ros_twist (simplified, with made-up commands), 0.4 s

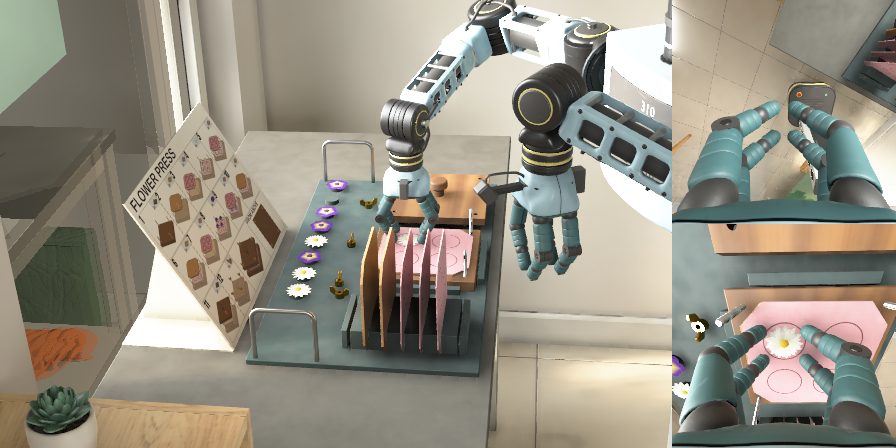R 372 -336 53, -1 0 -100, -90 43 0, 34, tips 19 -25 131, 19 25 131, -19 26 131, -19 -25 131. L 392 260 316, 0 0 -100, 0 -100 0, 8, tips 19 12 131, 19 -12 131, -19 -12 131, -19 12 131. Base. Camera 931 1372 1028, -21 -86 -47, -96 27 -5

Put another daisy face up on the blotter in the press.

right_twist: {linear: {x: 0.091, y: -0.050, z: 0.134}, angular: {x: 0.00, y: 0.00, z: 0.00}}
right_gripper: {position: 0.044}
right_thumb: {thumb_x: 0.000, thumb_y: -0.012, thumb_z: 0.000}
right_index: {index_x: 0.000, index_y: 0.013, index_z: 0.000}
right_middle: {middle_x: 0.000, middle_y: 0.010, middle_z: 0.000}
right_ring: {ring_x: 0.000, ring_y: -0.013, ring_z: 0.000}
left_twist: {linear: {x: -0.001, y: 0.000, z: 0.000}, angular: {x: 0.00, y: 0.00, z: 0.00}}
left_gripper: {position: 0.008}
left_thumb: {thumb_x: 0.000, thumb_y: 0.000, thumb_z: 0.000}
left_index: {index_x: 0.000, index_y: 0.000, index_z: 0.000}
left_middle: {middle_x: 0.000, middle_y: 0.000, middle_z: 0.000}
left_ring: {ring_x: 0.000, ring_y: 0.000, ring_z: 0.000}
cmd_vel: {linear: {x: 0.000, y: 0.000}, angular: {z: 0.000}}
